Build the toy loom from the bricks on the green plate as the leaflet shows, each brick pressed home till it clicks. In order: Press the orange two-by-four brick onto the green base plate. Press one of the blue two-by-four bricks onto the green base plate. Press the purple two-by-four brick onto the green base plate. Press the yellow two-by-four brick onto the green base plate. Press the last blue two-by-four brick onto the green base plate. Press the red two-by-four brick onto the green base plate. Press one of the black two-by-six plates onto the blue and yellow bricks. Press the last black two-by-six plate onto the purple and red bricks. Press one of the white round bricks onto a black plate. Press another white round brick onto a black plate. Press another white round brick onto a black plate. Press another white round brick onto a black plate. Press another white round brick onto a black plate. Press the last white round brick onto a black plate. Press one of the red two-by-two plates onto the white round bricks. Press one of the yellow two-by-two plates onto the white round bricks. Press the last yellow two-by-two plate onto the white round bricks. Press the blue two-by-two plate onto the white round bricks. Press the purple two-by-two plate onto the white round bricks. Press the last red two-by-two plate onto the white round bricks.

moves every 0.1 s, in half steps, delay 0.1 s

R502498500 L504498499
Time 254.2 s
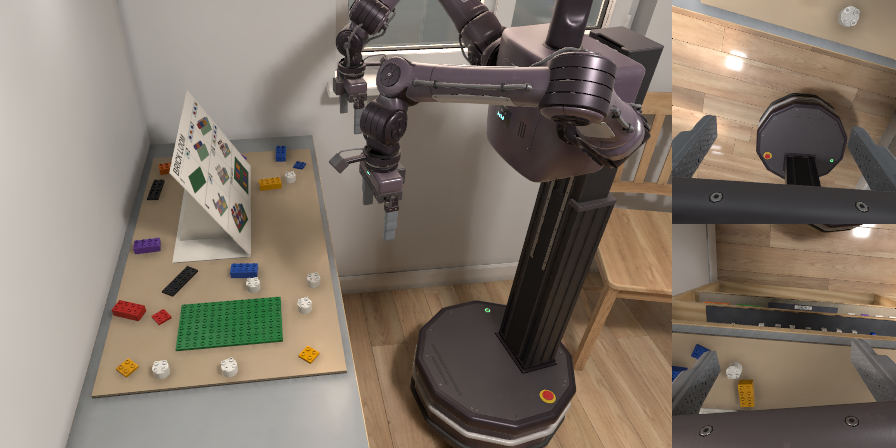C538 R505669573500600500529500404110e553580628 L516667465500600500471500596110e583581434

R502492500 L504494499
R504480499e497480495 L502480500e495484503
R504462499e495464495 L502462500e495466503
R504454499e495456495 L502452500e497456503
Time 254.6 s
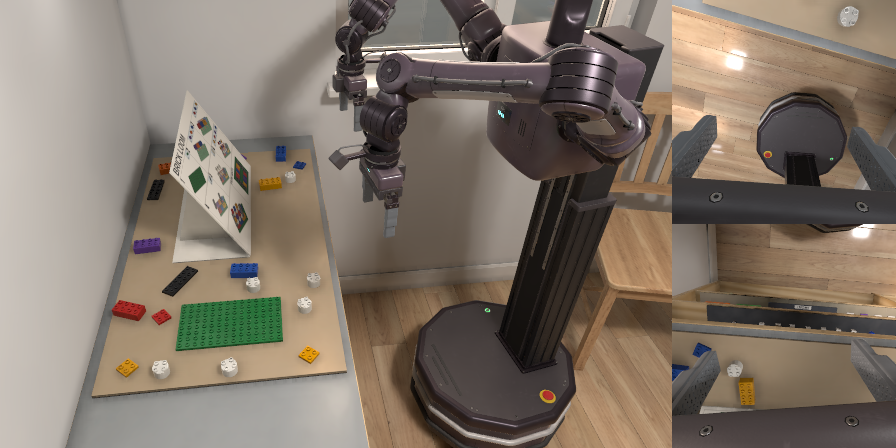C538 R505666573500600500529500404110e553578628 L516664465500600500471500596110e583580434

R504454499e497456495 L504454499e497458503
R504460499e495458495 L504462499e494462501
R502476500e493470496 L502476500e494474501
hold
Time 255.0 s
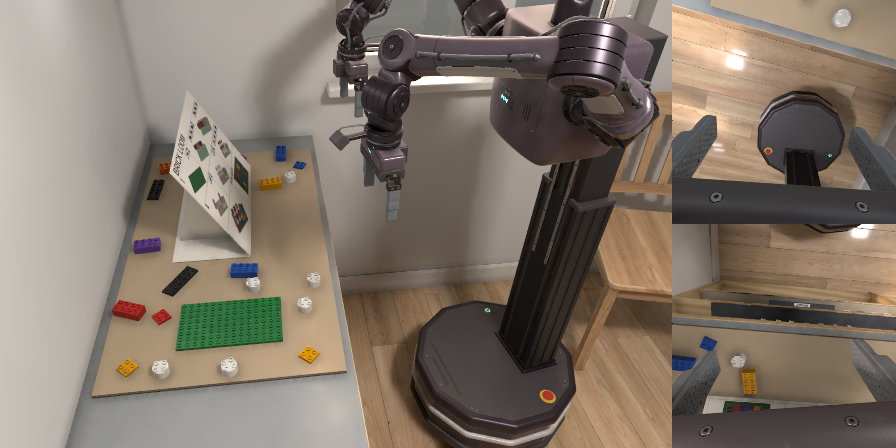C538 R505657573500600500529500404110e553568628 L516654465500600500471500596110e583570434

hold
hold
L504498499
hold
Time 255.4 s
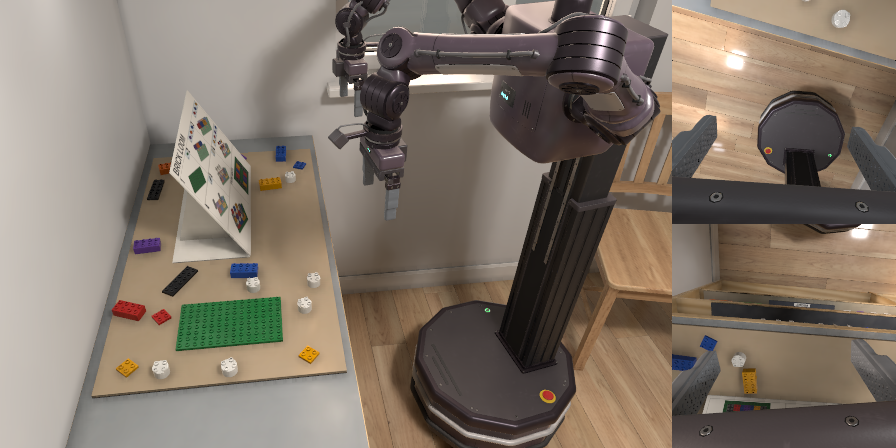C538 R505657573500600500529500404110e553567628 L516654465500600500471500596110e583569434

B501499502
B504496510
B509491521
B514487533
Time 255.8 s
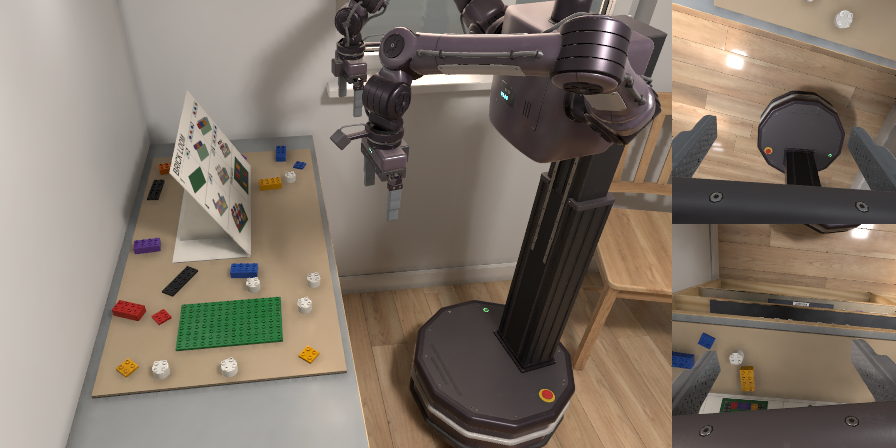C538 R504657571500600500530500405110e551567628 L517654464500600500469500595110e584569434

B519483544
B524479553
B528475561
B530474567
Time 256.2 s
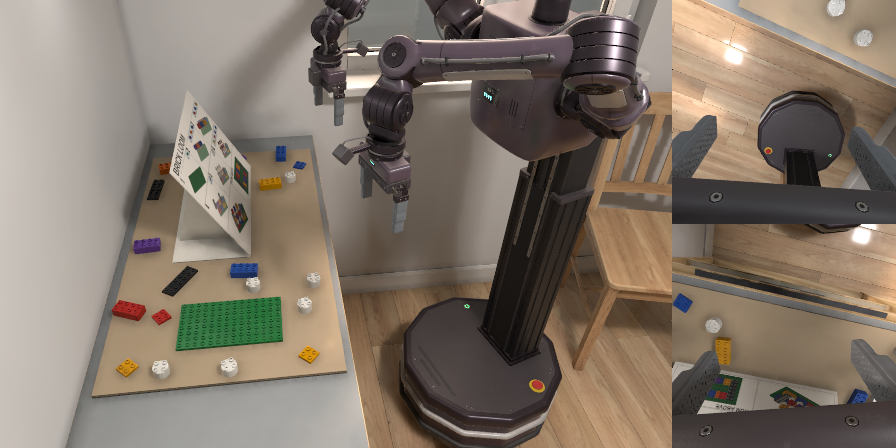C538 R488657558500600500544500410110e530567621 L516654454500600500456500590110e587569434

B532472573
B534471576
B534471577
B534472575
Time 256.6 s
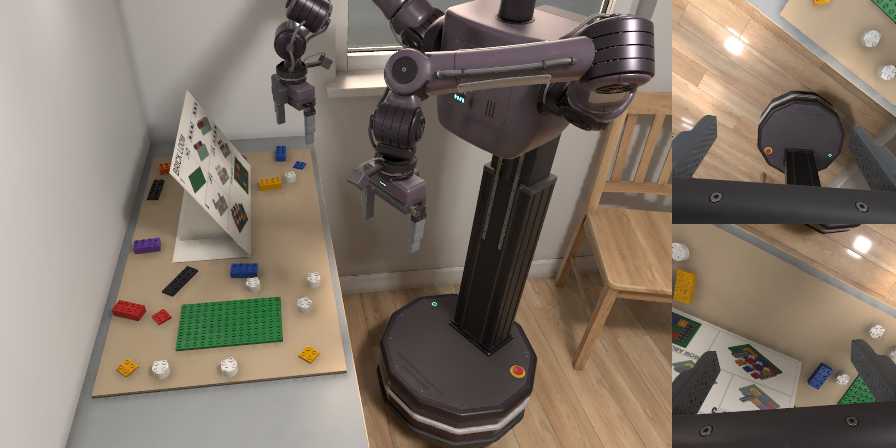C538 R469657534500600500563500422110e496567605 L520654438500600500437500578110e593569434

B533472573
B531473569
B527476563
B524479555
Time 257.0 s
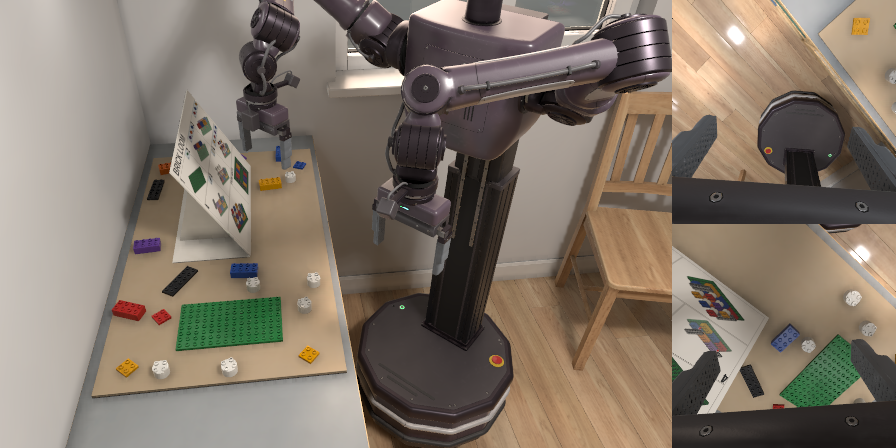C538 R456657505500600500578500438110e467567581 L527654423500600500422500562110e599569436

B520482546
B516486536
B510490525
B505495513
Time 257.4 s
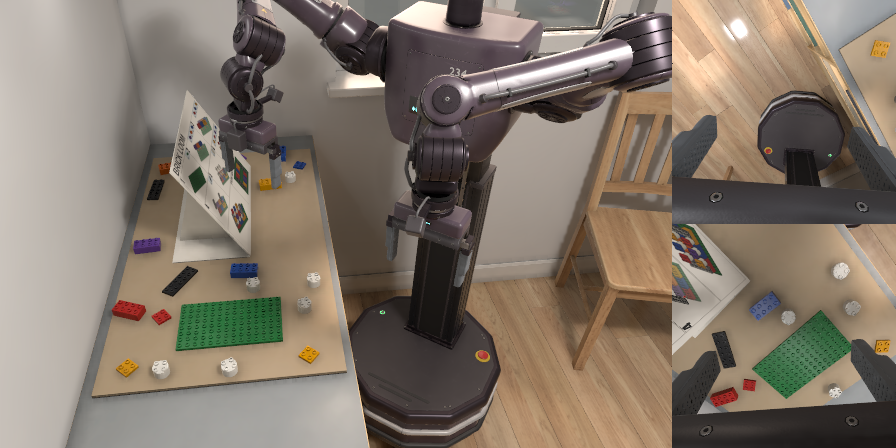C538 R451657488500600500586500449110e451567562 L532654415500600500414500551110e603569438

hold
hold
hold
hold
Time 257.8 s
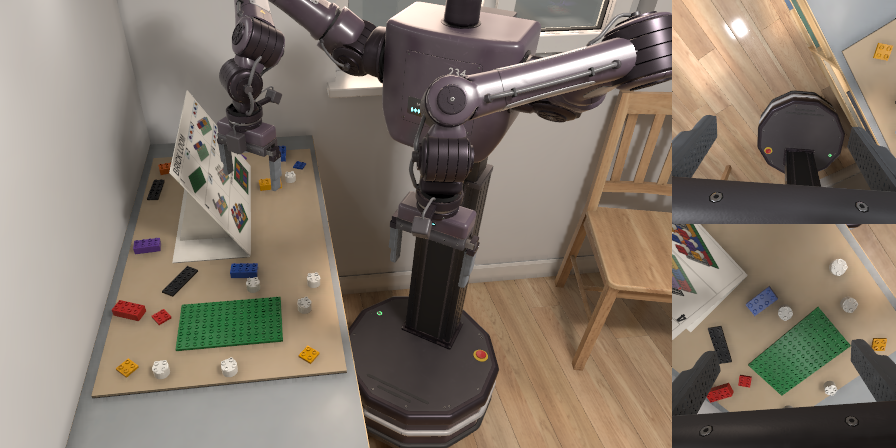C538 R452657486500600500586500450110e448567559 L534654415500600500413500550110e604569438

hold
hold
hold
hold
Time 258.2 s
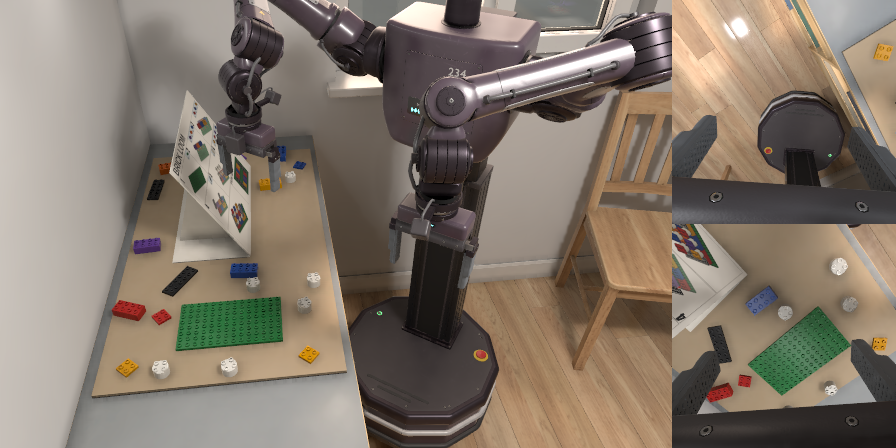C538 R451657486500600500586500450110e449567559 L533654415500600500413500550110e604569438

hold
R500498502
R495498503500502500500
R488498509499504502500
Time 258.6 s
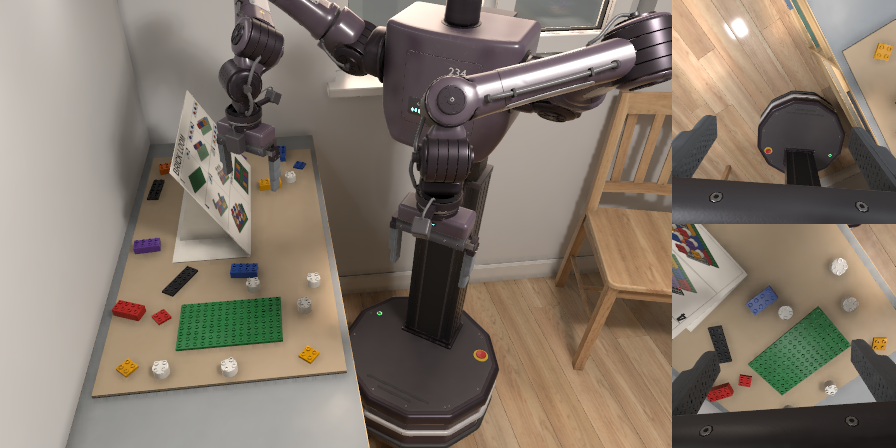C538 R451657486500600500586500450110e448567559 L533654415500600500413500550110e604569438

R482496512499506502500e502498510
R475494518499508502500e505494513
R470492521497510505500e505496519
R465492525495512505500e502500524
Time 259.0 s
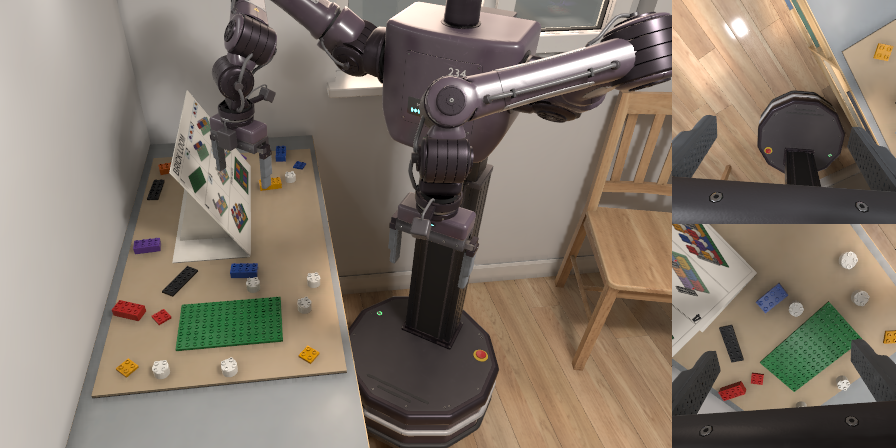C538 R446656489499600499584501445110e449567562 L533654415500600500413500550110e604569438

R462494529497512505500e502502528
R459496534497514503500e503504530
R456496539495516503500e504506536
R457498543495518503500e505506540
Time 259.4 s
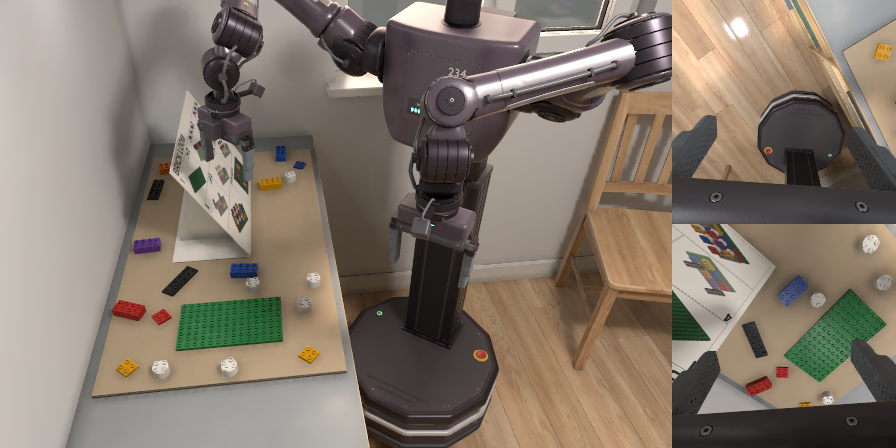C538 R437655496496600496577501437110e449568570 L533654415500600500413500550110e604569438

R459502546495518503500e505510538
R462506548494518501500e503516540
R464512549496516499500e503520540
R468518548496516499500e501526541
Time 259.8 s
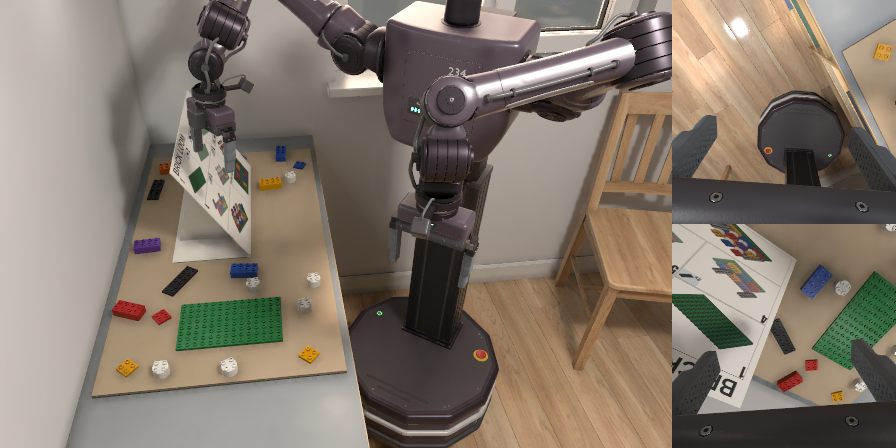C538 R428657506494600492568498427110e451571581 L533654415500600500413500550110e604569438

R476524547493516497500e501530541
R484528545495516497500e501532539
R491534541495514495500e498540535
R498540535494512493500e495546532
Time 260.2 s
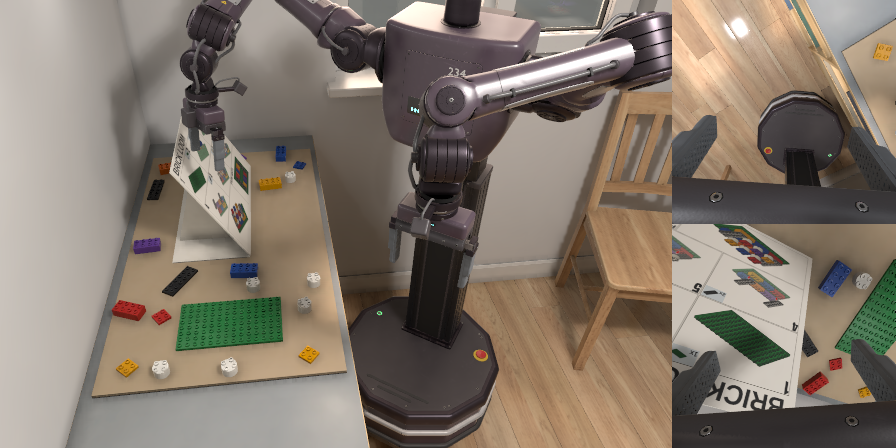C538 R422663516496599489559493419110e452578591 L533654415500600500413500550110e604569438

R506546527494510491500e494548526
R515550519496506491500e490554521
R521552512496502491500e487560515
R527552502496500491500e486560509
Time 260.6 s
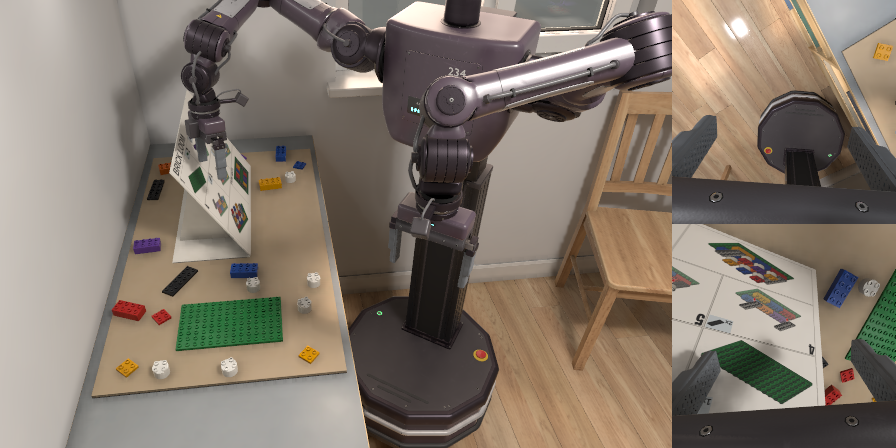C538 R424673521502599484553486417110e451588598 L533654415500600500413500550110e604569438

R532550495498498490500e484556502
R537550489498494492500e483558496
R539548483498492492500e481554490
R540542478499490494500e481544480
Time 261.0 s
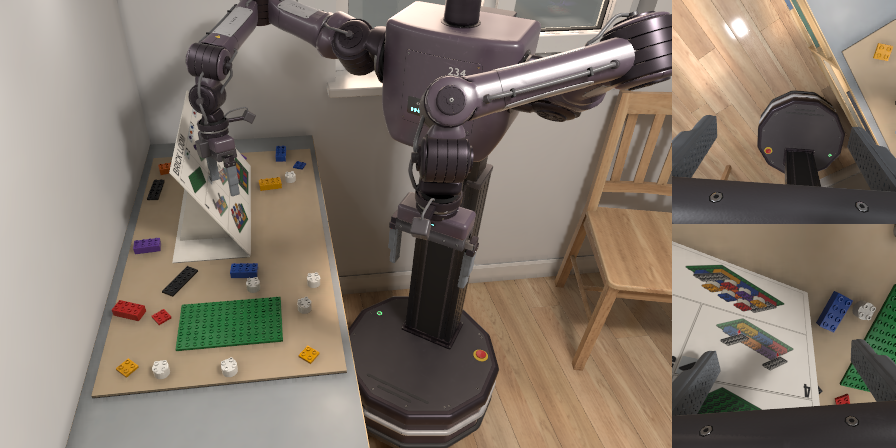C538 R430685519509598482554480419110e449600600 L533654415500600500413500550110e604569438

R542540478501488496500e479542478
R542536476501486496500e479540472
R537530475501486498500e479530470
R536528479502484500500e482524467
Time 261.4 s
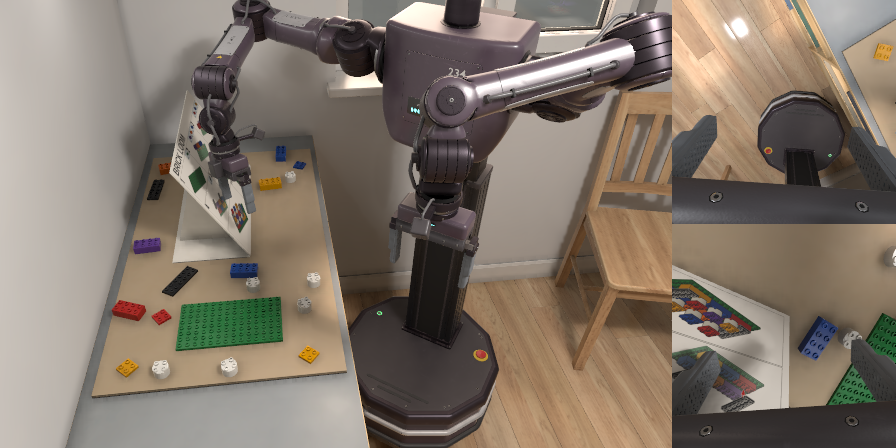C538 R439694513515598484561478424110e445609596 L533654415500600500413500550110e604569438

R534524480502482501500
R529520483503484503500
R523516484503484505500e484514467
R518512488504484507500e484512467
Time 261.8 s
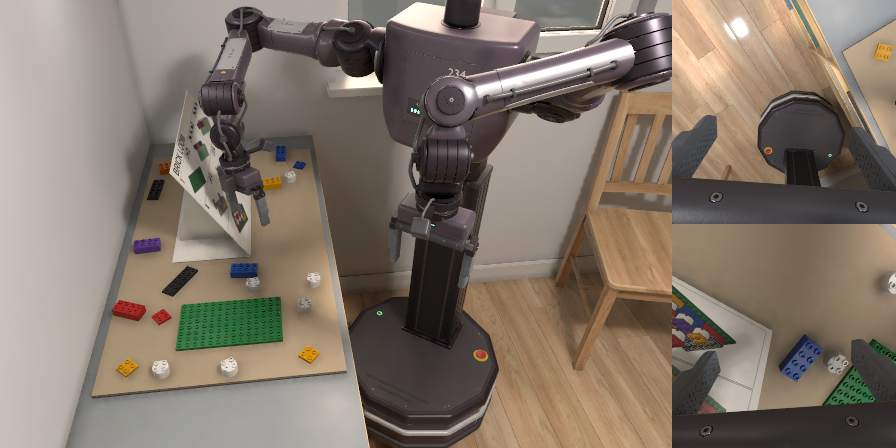C538 R445699509515598488570481432110e441613589 L533654415500600500413500550110e604569438

R512510491506484507500e486494464 Le496500499
R509508494506486509500e486488466
R503506495507484511500e486482464 Le494500501
R500506498507484511500
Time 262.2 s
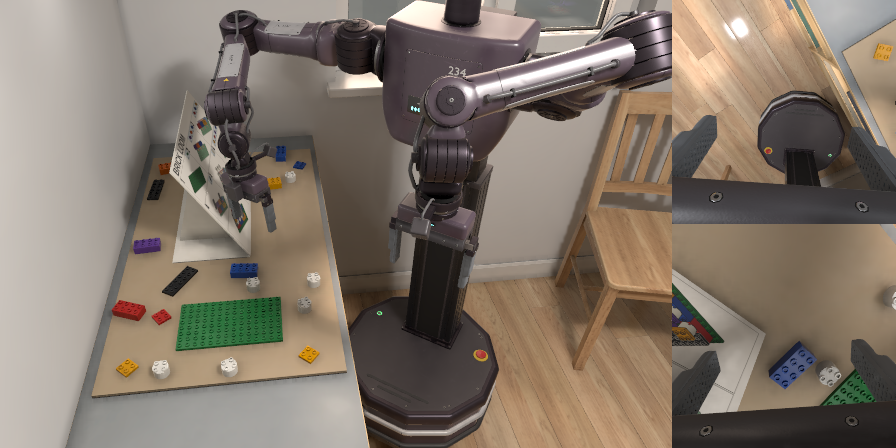C538 R447702507511599492578486439110e439614584 L533654415500600500413500550110e604569438

R496502501507488511500e491486471 Le494502501
R499502502504490509500
R497500503504492507500
R497500505504494507500e495486481 Le496502499
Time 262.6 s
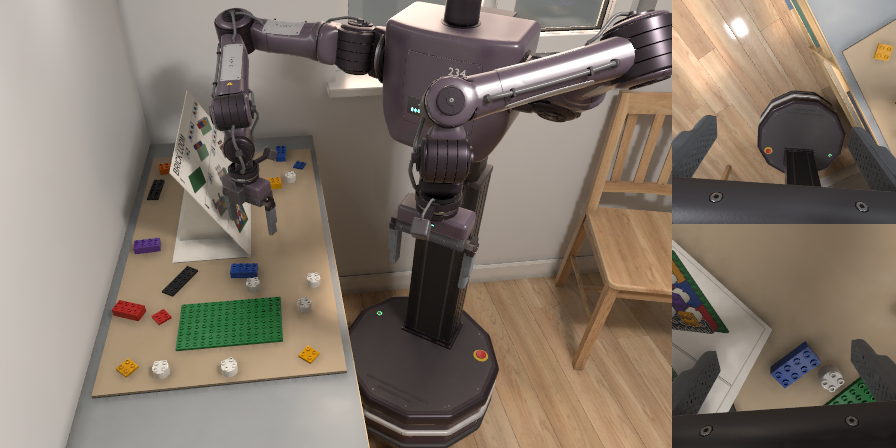C538 R446703506504600497584495446110e437611579 L533654415500600500413500550110e604569438

R497498503503496505500
R496496501503496503500
R499498502503496503500
hold
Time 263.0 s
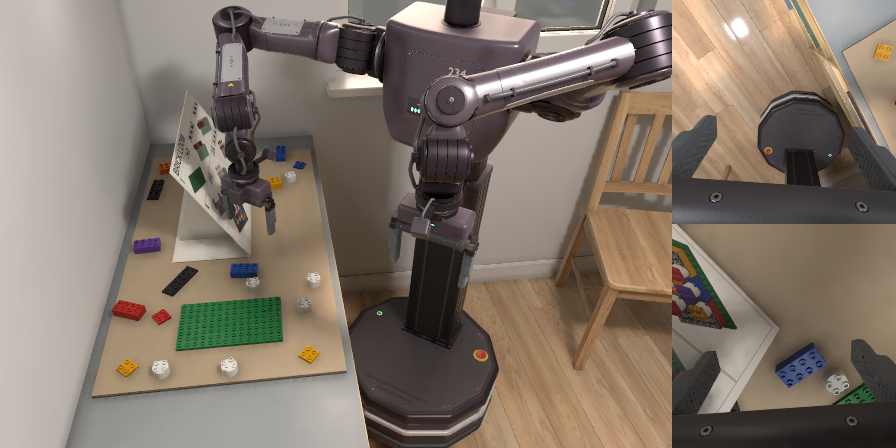C538 R444703507501600500586499449110e436609576 L533654415500600500413500550110e604569438

hold
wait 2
R505498503
R505496503
hold
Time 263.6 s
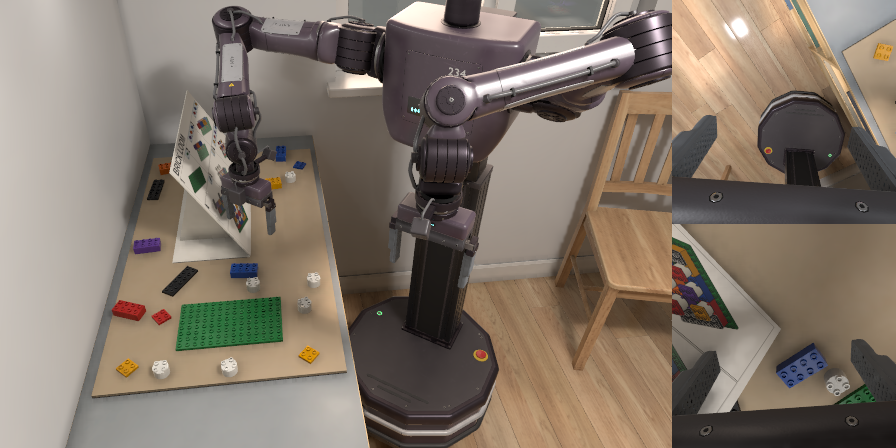C538 R445703507500600500586500450110e436609576 L533654415500600500413500550110e604569438

hold
hold
R525502509500500500460
R547506516500500500460
R563510522500500502460
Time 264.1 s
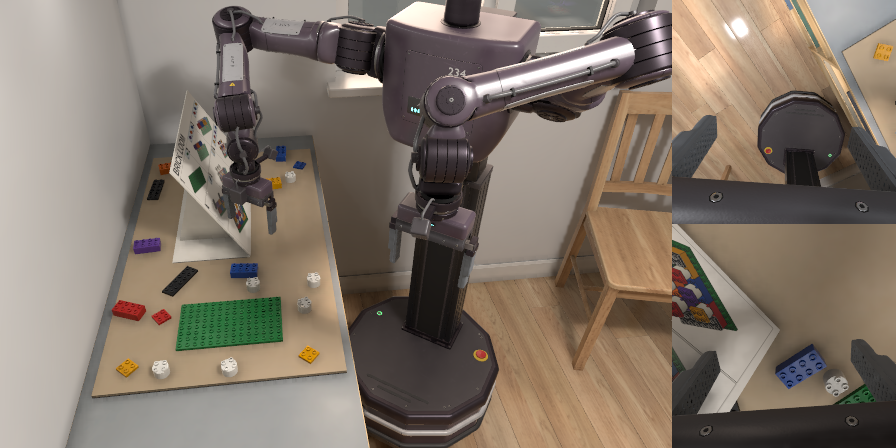C538 R446703508500600500586500450110e436609576 L533654415500600500413500550110e604569438

R567514523e499498494
R555518518e497494486
R538518512500500498460
R520510506500500498460
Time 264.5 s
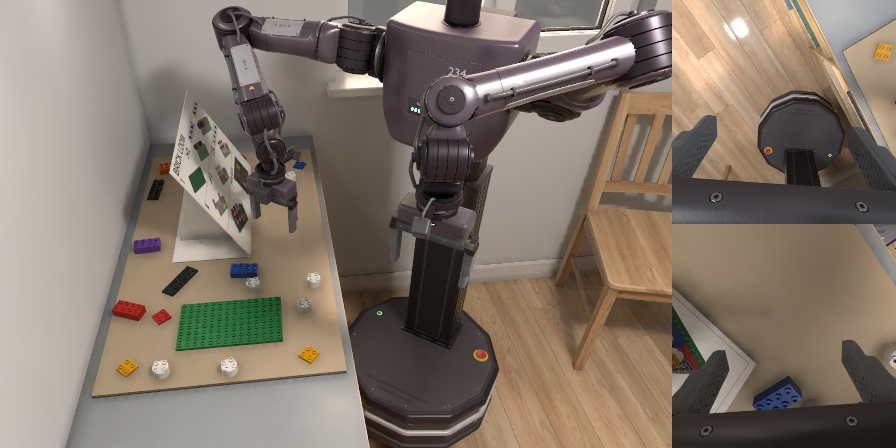C538 R459706512499600500586501450087e436609576 L533654415500600500413500550110e604569438

R507502503500500500473
hold
R502498501
hold
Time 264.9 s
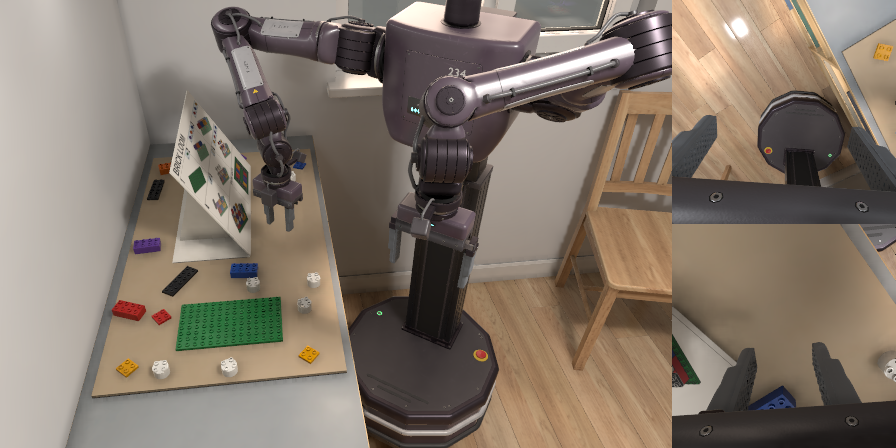C538 R461708512500600500586500450046e436610575 L533654415500600500413500550110e603569438

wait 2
B497497500
B490488502
B483479503
B481477504
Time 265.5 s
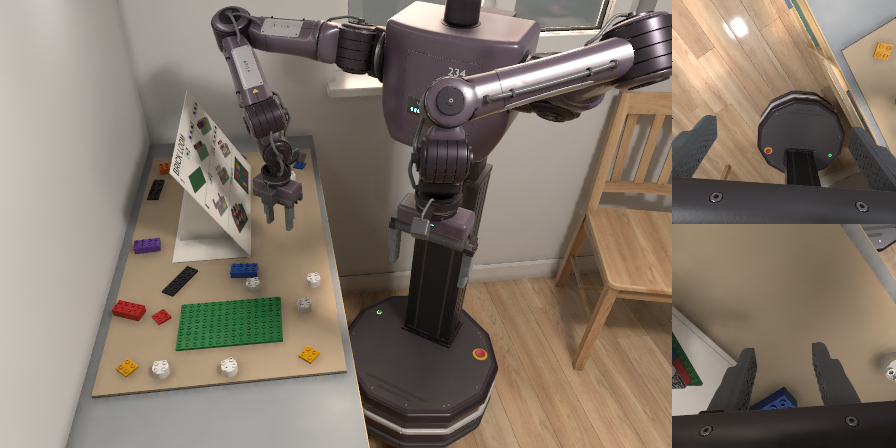C538 R461708514500600501586501450046e435610577 L533655416500600501413500550110e603569441

B486483502
hold
hold
hold
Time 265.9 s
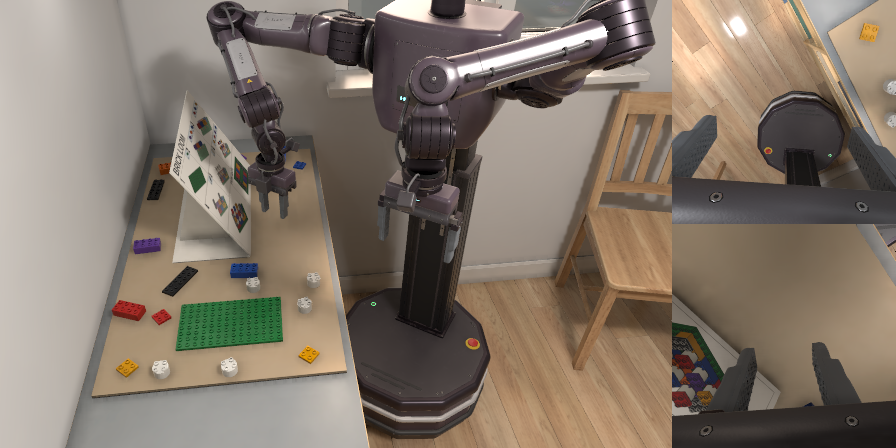C538 R457708525500600499587500450046e431610585 L529653429501600499413501550110e600569450

hold
hold
hold
hold
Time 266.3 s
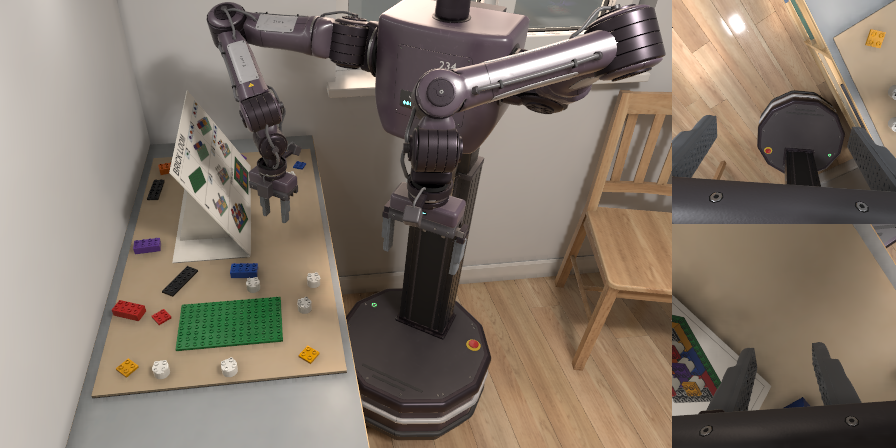C538 R458708521500600501587501451046e432610584 L531655424500600501413500549110e601569449

hold
hold
hold
R496504526500506500500
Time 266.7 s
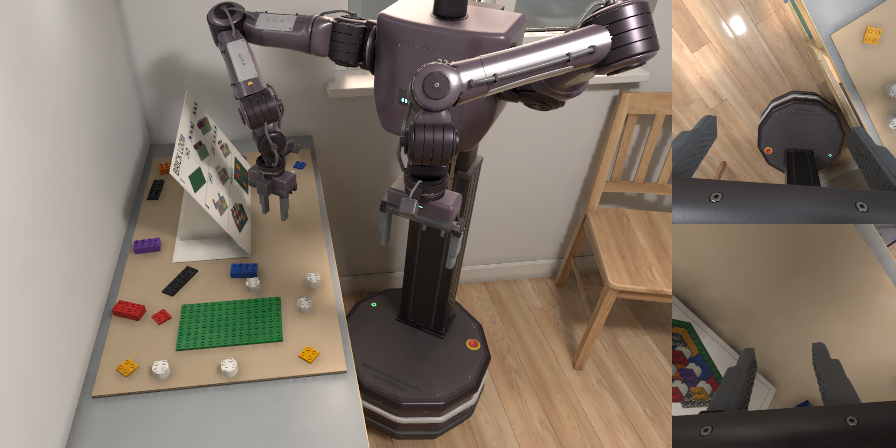C538 R457708523500600500587500450046e432610585 L530654426500600500413500549110e600569450

R486512557500512500500
R480518583500516500500
R476520598502518500500e551526611 L501496506
R475518604501520498500e562508609
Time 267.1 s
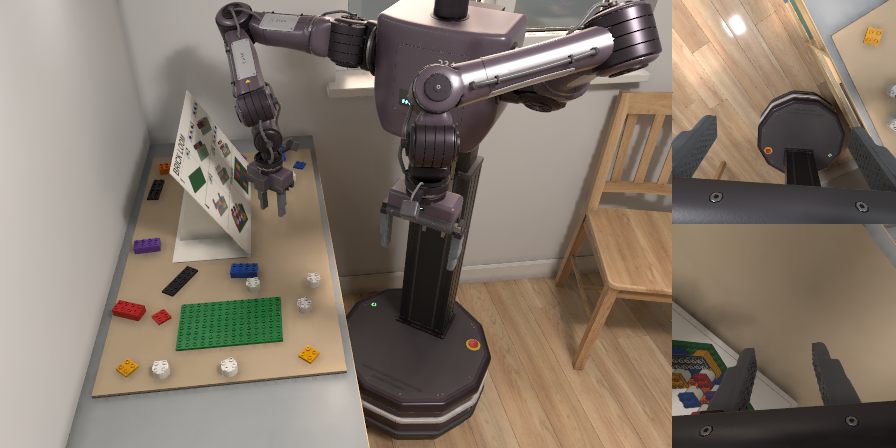C538 R455710533500600500583500444046e437614598 L530654425500600500413500549110e601569450

R476512602502520500500e571494601
R474504611504518499500
R478496608502516500500
R482490607504514499500e583474565
